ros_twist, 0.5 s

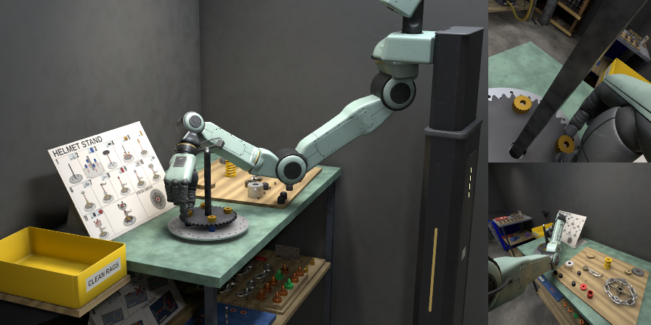R 504 542 65, -9 2 -100, -20 98 4, 11, tips 19 35 148, 21 78 149, 8 53 78, -13 50 69. Camera -607 2163 763, 48 -84 -27, -87 -49 0

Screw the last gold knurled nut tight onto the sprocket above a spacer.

twist: {linear: {x: -0.002, y: -0.001, z: 0.000}, angular: {x: 0.00, y: -0.01, z: 0.94}}
gripper: {position: 0.010}
thumb: {thumb_x: 0.000, thumb_y: 0.000, thumb_z: 0.000}
index: {index_x: 0.000, index_y: 0.000, index_z: 0.000}
middle: {middle_x: 0.000, middle_y: 0.000, middle_z: 0.000}
ring: {ring_x: 0.000, ring_y: 0.000, ring_z: 0.000}
